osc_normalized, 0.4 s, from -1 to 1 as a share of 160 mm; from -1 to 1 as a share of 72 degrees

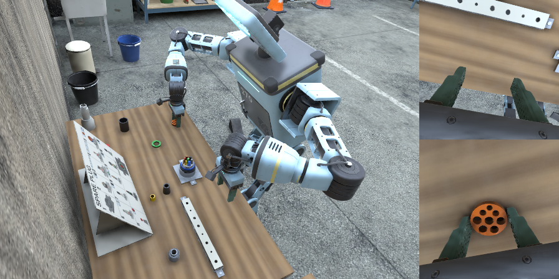R 373 -262 13, 0 -1 -100, 0 -100 1, 52. L 411 336 171, 1 0 -100, 0 -100 0, 67. Base. Camera 777 828 954, -37 -64 -67, -90 42 8

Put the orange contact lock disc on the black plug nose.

[0.000, 0.000, 0.000, 0.000, 0.000, 0.000, 0.16, 0.000, 0.000, 0.000, 0.000, 0.000, 0.000, -0.22, 0.000, 0.000, 0.000]
